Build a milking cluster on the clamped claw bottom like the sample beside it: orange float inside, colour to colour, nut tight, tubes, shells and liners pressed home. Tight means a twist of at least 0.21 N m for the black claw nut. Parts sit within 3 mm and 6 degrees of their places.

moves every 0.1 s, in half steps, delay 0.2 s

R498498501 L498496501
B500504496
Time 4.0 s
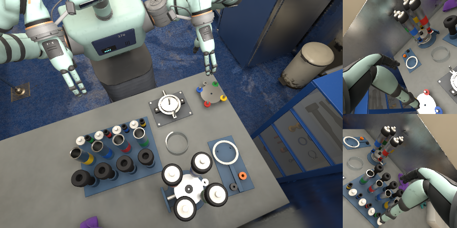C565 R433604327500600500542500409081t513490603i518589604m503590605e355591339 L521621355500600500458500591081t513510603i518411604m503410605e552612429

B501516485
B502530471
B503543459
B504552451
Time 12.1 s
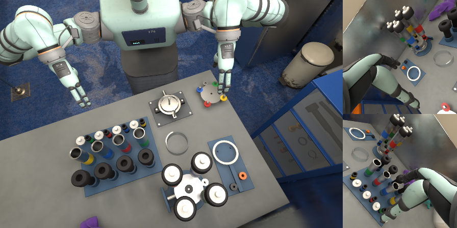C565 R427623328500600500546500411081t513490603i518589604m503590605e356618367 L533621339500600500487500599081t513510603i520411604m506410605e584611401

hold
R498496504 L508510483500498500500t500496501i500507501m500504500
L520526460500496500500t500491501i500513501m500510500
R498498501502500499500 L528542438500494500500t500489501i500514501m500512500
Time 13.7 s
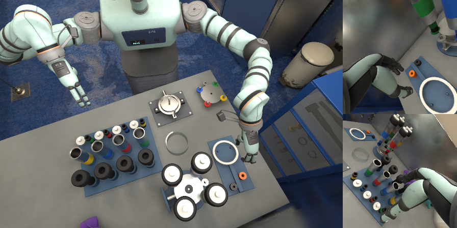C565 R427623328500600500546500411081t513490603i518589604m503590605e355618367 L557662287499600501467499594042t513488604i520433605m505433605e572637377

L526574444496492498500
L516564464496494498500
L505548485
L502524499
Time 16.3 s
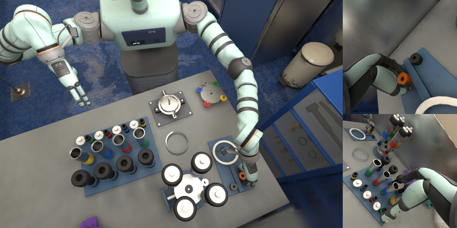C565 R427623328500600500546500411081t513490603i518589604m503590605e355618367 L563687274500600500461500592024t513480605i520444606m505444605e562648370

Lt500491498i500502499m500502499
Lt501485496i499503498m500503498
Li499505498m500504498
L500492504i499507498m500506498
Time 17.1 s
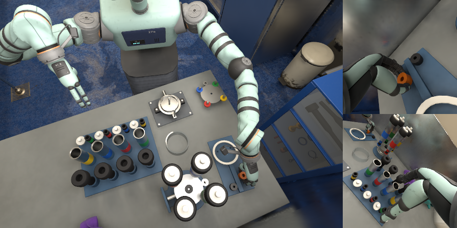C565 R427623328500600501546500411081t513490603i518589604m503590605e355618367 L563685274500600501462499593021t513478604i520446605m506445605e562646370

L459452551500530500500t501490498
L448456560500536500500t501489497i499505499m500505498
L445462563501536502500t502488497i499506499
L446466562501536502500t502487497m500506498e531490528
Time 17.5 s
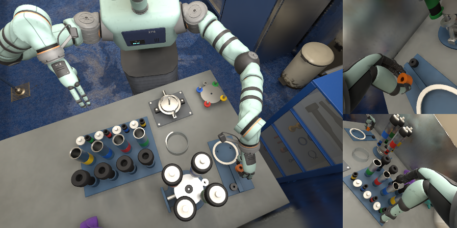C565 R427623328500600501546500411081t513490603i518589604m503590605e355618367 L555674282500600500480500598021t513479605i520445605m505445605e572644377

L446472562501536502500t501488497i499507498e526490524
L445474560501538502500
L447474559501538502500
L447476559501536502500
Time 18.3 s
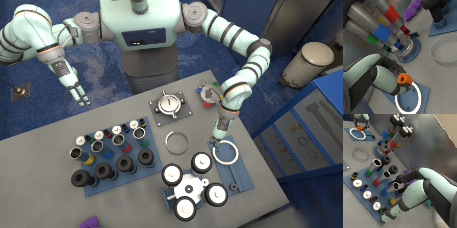C565 R427623328500600501546500411081t513490603i518589604m503590605e355619367 L531663309501600500538500593020t513478604i520446605m505445605e582641387

L447484559501538502500
L447486559501536502500
L446486562501536502500
L446486562501536502500
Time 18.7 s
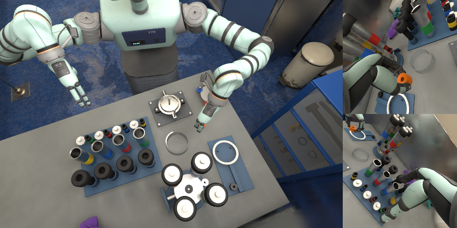C565 R427623328500600501546500411081t513490603i518589604m503590605e355619367 L521661320501600500559500581020t513478604i520446605m505445605e583641389

L446488562503538501500
L443492564503538501500
L441494565501536502500
L440498566501536502500
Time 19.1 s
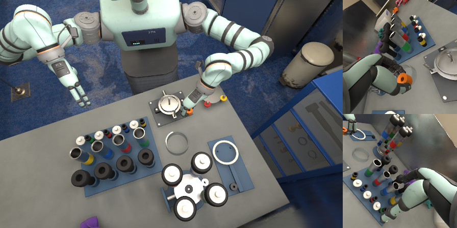C565 R427623328500600500546500411081t513490603i518589604m503590605e355619367 L509659333500600500579500561020t513478604i520446605m505445605e582640387

L443506564501534502500
L449514558500530500500
L464522541501522502500
L480524522501516502500
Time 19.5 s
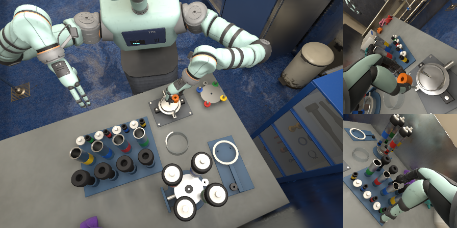C565 R427623328500600500546500411081t513490603i518589604m503590605e355619367 L495660348501600500593500537020t513478604i520446605m505445605e578642383

L494516509t500490498i500505499m500505498
Lt499492498i500504499m500504498
hold
hold
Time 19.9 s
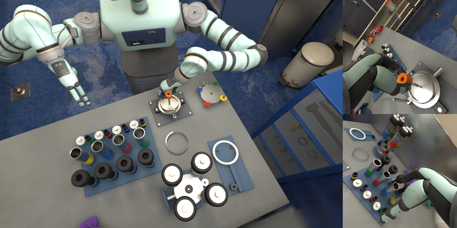C565 R427623328500600501546500411081t513490603i518589604m503590605e355619367 L492664350500600500595500530021t513479605i520446606m505445605e578645383

Lt501491498
hold
L501498502
L500498500
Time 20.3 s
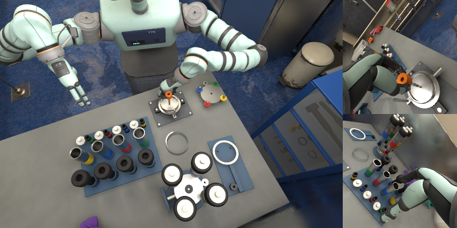C565 R427623328500600500546500411081t513490603i518589604m503590605e355619367 L492664350500600500595500530021t512479604i520446606m505445605e578645383

L500498500
hold
hold
L502500503502500499500
L502504503503500498500
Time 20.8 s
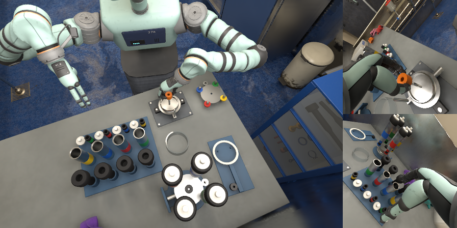C565 R427623328500600500546500411081t513490603i518589604m503590605e355619367 L492665350500600500595500530021t512479604i520446606m505445605e578645383

L502520503
L501536502502500499500
L499550503
L499560503
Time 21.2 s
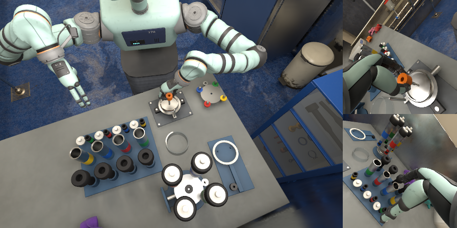C565 R427623328500600500546500411081t513490603i518589604m503590605e355619367 L493669350501600502595498530021t512479604i520446606m505445605e578648383

L502552503e499548510
L499534503t502491498e500536507
L499516503
hold
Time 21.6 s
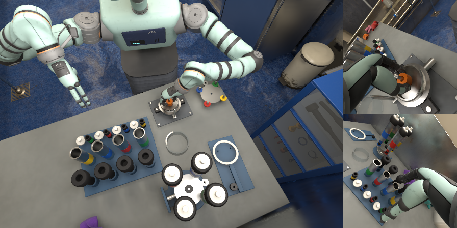C565 R427623328500600500546500411081t513490603i518589604m503590605e355619367 L492681350501600502595499530021t512479604i520446606m505445605e578656385

hold
Lt501492498m500503499
Lt500497500i500501500m500501500
L501496502t500501500i500499500m500499500
L501494502t500501500i500499500m500499500
L501478502t500502500i500498500m500498500
L500458500t500502500i500497500m500498500
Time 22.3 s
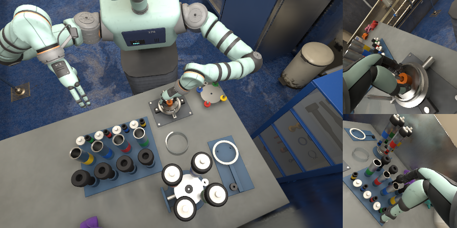C565 R427623328500600501546500411081t513490603i518589604m503590605e355619367 L493681350501600502595498530024t513481605i520444606m505444605e578657385

L498438501t500505500i500493500m500494500
L498426501t500508500i500490500m500491500
L500436500t500506500m500492500
L501454502
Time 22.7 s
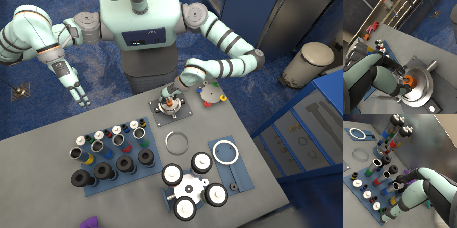C565 R427623328500600500546500411081t513490603i518589604m503590605e355619367 L492671350501600502595498530031t512484605i520440606m505440605e577648383

L501476502
Lm500499500
L499496503
hold
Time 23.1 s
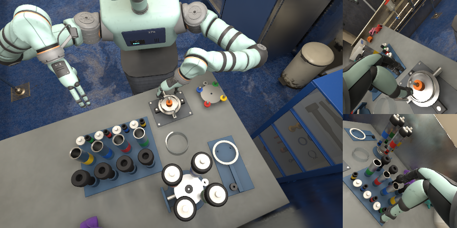C565 R427623328500600501546500411081t513490603i518589604m503590605e355619367 L492663350501600502595498530043t512488605i520433606m505433605e577644382

hold
hold
L502478499498498501500t500495500i500506500m500505500
L506460494498496501500m500510500
L520460478500490500500t500495500i500506500m500505500
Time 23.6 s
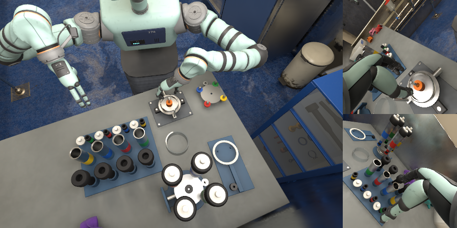C565 R427623328500600501546500411081t513490603i518589604m503590605e355619367 L493662350501600502595499531041t512488605i520434606m505434605e577643382

L534470460498484501500t500495500i500506500m500505500
L551482442496476500500t500495500
L563492430496472500500t500495500
L567502426496470500500t500496499i499503499m500502499
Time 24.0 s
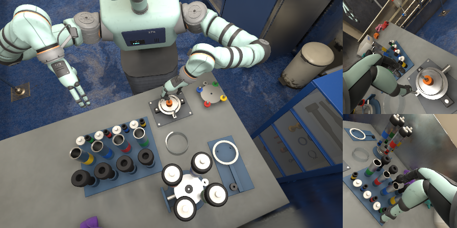C565 R427623328500600500546500411081t513490603i518589604m503590605e355619367 L500655341500600501591500542027t513481605i520442606m505442605e579639384

L566510424496468500500t500498500i500500499m500501500e506518506
L567514423494466499500i500499500
L566518424494464499500
L566522424494464499500
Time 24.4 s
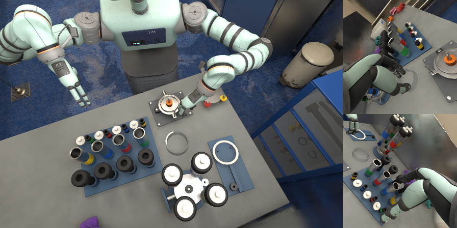C565 R427623328500600500546500411081t513490603i518589604m503590605e355619367 L516658322500600498576502565022t513478605i520443605m505443605e581641386

L565526427493466500500
L563530428493466500500
L562532429494466499500
L561536427494466499500
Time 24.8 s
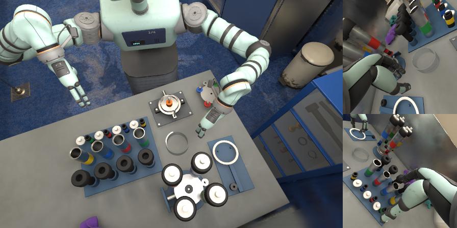C565 R427623328500600500546500411081t513490603i518589604m503590605e355619367 L529663307500600495560504580023t513478605i520443606m505443605e581644386

L560542430494468499500
L553548437494472499500
L543552448494474499500
L528550466494482499500
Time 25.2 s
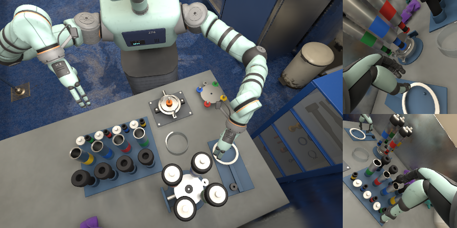C565 R427623328500600500546500411081t513490603i518589604m503590605e355619367 L543674290502600492537506593023t513478605i520443606m505443605e577649382

L514542484497490499500
L502524496
L500506500497498499500
hold
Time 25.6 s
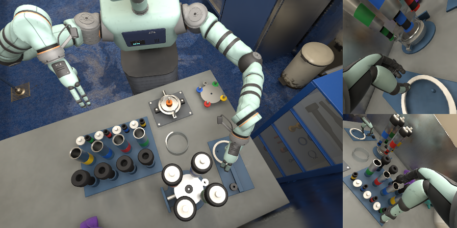C565 R427623328500600500546500411081t513490603i518589604m503590605e355619367 L546682286502600491531508595023t513478605i520443606m505443605e575653381

hold
L498508501t500497500i500504500m500503500
L498520501t500494500i500506500m500505500
L498524501502500499500i500506500m500505500
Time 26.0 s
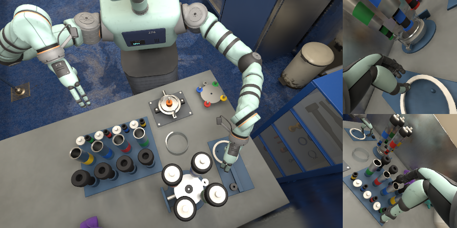C565 R427623328500600500546500411081t513490603i518589604m503590605e355619367 L546683286502600490530508595021t513478605i520443606m505444605e575654381

L498520501t500495500i500506500m500505500
Lt500495500i500506500m500505500
Lt500495500i500506500m500505500
L499496503t500494500i500507500m500505500
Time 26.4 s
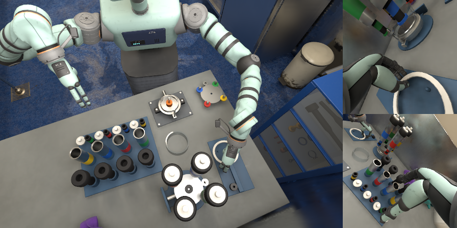C565 R427623328500600501546500411081t513490603i518589604m503590605e355619367 L546688286503600491530507595007t513471605i520452606m505451605e574656381

Lt500499499i499501499m500505500
Lt500494498i499504498m500502499
Lt501487495i498506497m500503497
Lt502481493i498509497m500505496
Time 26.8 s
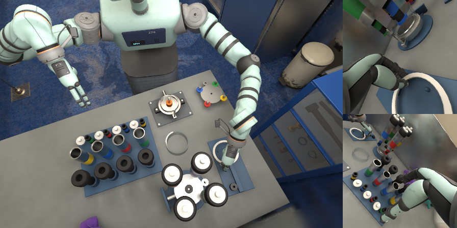C565 R427623328500600500546500411081t513490603i518589604m503590605e355619367 L546688286503600491530508595005t513471605i520453606m505454606e574656381

Lt502481493m499507497
Li498510496m499507496
L499492503m499508496
L498476504500502500500
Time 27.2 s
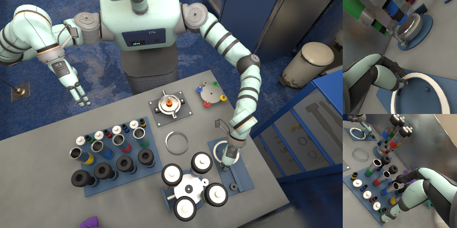C565 R427623328500600501546500411081t513490603i518589604m503590605e355619367 L546688286503600491530508595003t513469605i520454606m505453605e574656381

L494460509501506502500
L479448523499514503500
L461442540499522503500
L448442556501528502500
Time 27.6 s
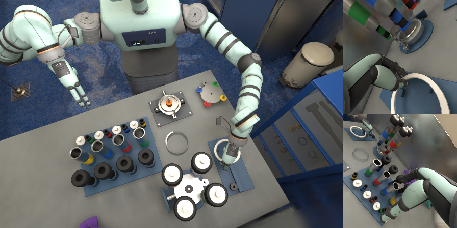C565 R427623328500600501546500411081t513490603i518589604m503590605e355619367 L544681288501600491535508593002t512469605i521455606m505453605e576653381

L436448568501532502500
L431454571499536503500
L431460571500536504500
L431464571502536503500
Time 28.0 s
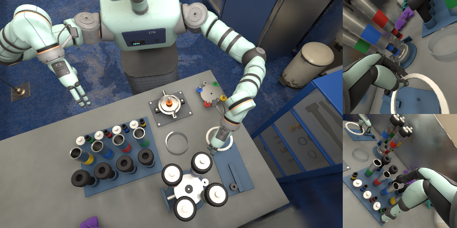C565 R427623328500600501546500411081t513490603i518589604m503590605e355619367 L531670301498600490556509582002t512469605i521455606m505453605e579650385

L431468571502538503500
L431472571502538503500
L431474571500538504500
L431476571500538504500
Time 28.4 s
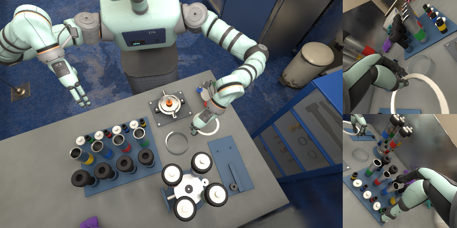C565 R427623328500600501546500411081t513490603i518589604m503590605e355619367 L515664316494599492576510564002t512469605i521455606m505453605e580648386

L429478572502536503500
L426482574502536503500
L424486575502538503500
L424494575502536503500
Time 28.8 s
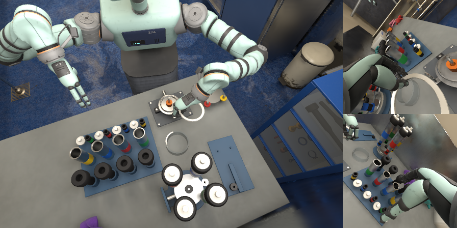C565 R427623328500600501546500411081t513490603i518589604m503590605e355619367 L497659333489599495592512538002t512469605i521455606m505453605e578647383

L429502572500532504500
L443512559499528503500
L461526543501520502500
L480548524501512502500
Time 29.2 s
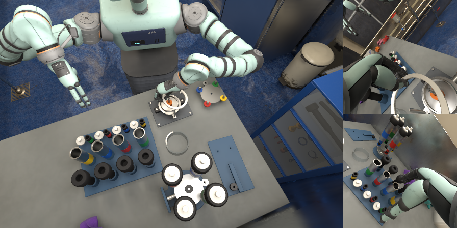C565 R427623328500600500546500411081t513490603i518589604m503590605e355619367 L483661347487599497598513516002t512469605i521455606m505453605e573649378

L494564509
L499560503
L501546502t504482493m500507497
L501524502e495528508
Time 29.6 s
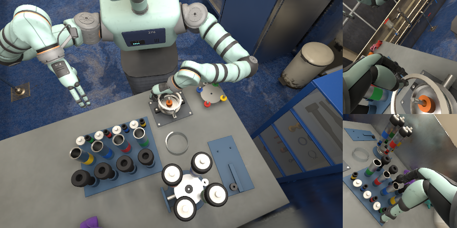C565 R427623328500600501546500411081t513490603i518589604m503590605e355619367 L482674348486599498598514513002t512469605i521455606m505453605e572658379

L499504503
hold
hold
L500502504501500497500
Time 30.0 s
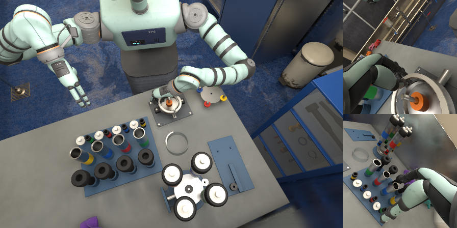C565 R427623328500600500546500411081t513490603i518589604m503590605e355618367 L482676349486599498598514513003t513469605i521454606m506453605e572661381

L498508508502500496500
L495510508502500496500
L496510505
L497506502
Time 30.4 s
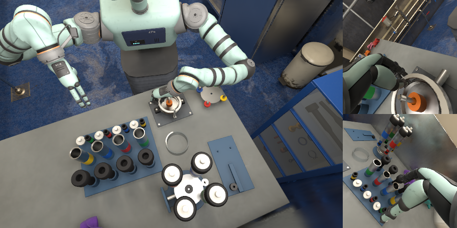C565 R427623328500600501546500411081t513490603i518589604m503590605e355618367 L481679349489599499598511513003t513469605i521454606m506453605e571662380

L499500503
hold
hold
hold
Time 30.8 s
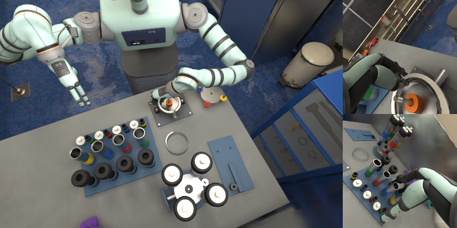C565 R427623328500600500546500411081t513490603i518589604m503590605e355618367 L481680350489599499598511513003t513469605i521454606m506453605e571662380

hold
Ri501500500m501500500
Ri502500500
Rm502500500
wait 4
R522508494t500502501i500495501m500497500 Lt503486495i498507497m499506497
R546520483t500508501i500489501m500492500 L501494502t501495499i499502499m500502499
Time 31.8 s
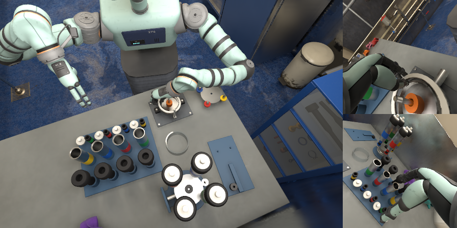C565 R427623328500600500546500411081t513490603i520589604m506590605e355618367 L481680350489599499598511513003t513469605i521454606m506453605e571662380

R569530474t500512501i500486501m500488500 Lt500501500i500499500m500499500
R583538470498498501500t500511501i500488500m500488500 L501492502t500501500i500499500m500499500
R589542469t500509500i500489500m500488500 L504472502t500501500i500498500m500498500
R589544469499496498500t500505499i500489500m500488500 L507448503t500502500i500498500m500497500
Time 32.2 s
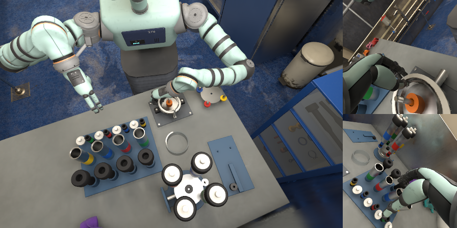C565 R440630323500600501547501412064t513500606i520574606m505578605e366621358 L481679349489599499598511513006t513471605i521453606m506452605e571662380

R589544469t500503498i500489500m500488500e576542453 L509430504t500505499i500493500m500494500
R588546467499498498500t500508499i500488500m500488500 L515424502500496500500t500508499i500491500m500492500
R587548465497498499500t500511500i500494500m500489500 L538432500502488499500t500506499i499492500
R588548467497496499500t500512500i500495500m500495500 L563442499501482497500t500503500
